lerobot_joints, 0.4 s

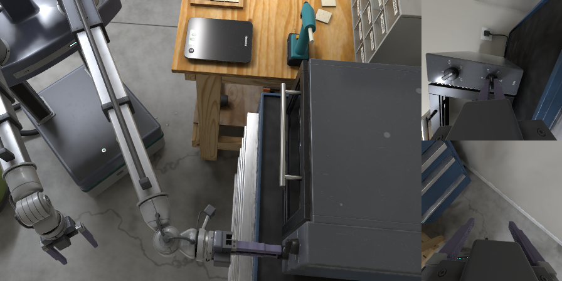R joints 10 72 111 0 -70 0, 704 -285 840, 34 -6 -94, -17 -98 0, 80. L joints -17 235 233 -90 -62 15, 1050 87 1063, 71 71 0, 18 -19 -97, 9. Torso joints 575. Camera 1033 -90 1918, -30 26 -92, 64 77 1
{"right_j1.pos": 10.0, "right_j2.pos": 71.8, "right_j3.pos": 110.7, "right_j4.pos": 0.1, "right_j5.pos": -70.1, "right_j6.pos": 0.0, "right_grip.pos": 100, "left_j1.pos": -16.8, "left_j2.pos": 235.3, "left_j3.pos": 233.0, "left_j4.pos": -89.9, "left_j5.pos": -61.8, "left_j6.pos": 15.2, "left_grip.pos": 11, "t1.pos": 574.8}

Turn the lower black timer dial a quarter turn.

{"right_j1.pos": 10.0, "right_j2.pos": 71.9, "right_j3.pos": 110.7, "right_j4.pos": 0.1, "right_j5.pos": -70.1, "right_j6.pos": 0.0, "right_grip.pos": 100, "left_j1.pos": -16.7, "left_j2.pos": 234.2, "left_j3.pos": 232.0, "left_j4.pos": -90.0, "left_j5.pos": -61.2, "left_j6.pos": 0.0, "left_grip.pos": 0, "t1.pos": 574.7}
